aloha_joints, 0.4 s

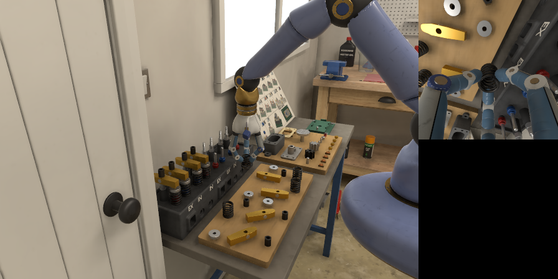R joints -14 35 -20 101 15 47 -8, 532 -10 130, 0 -1 -100, 100 -8 0, 24, tips 0 -18 146, 17 10 145, -19 11 146. Torso joints 578. Base. Camera 141 823 594, 49 -77 -40, -85 -52 -3
[-0.250, 0.605, -0.352, 1.763, 0.257, 0.820, -0.136, 0.17, 0.000, -0.018, 0.146, 0.017, 0.010, 0.145, -0.019, 0.011, 0.146, 0.578, 0.000, 0.000, 0.000]

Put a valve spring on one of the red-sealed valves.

[-0.252, 0.710, -0.354, 1.395, 0.248, 1.080, -0.034, 0.06, 0.000, -0.005, 0.139, -0.001, 0.000, 0.135, -0.001, 0.000, 0.136, 0.578, 0.000, 0.000, 0.000]
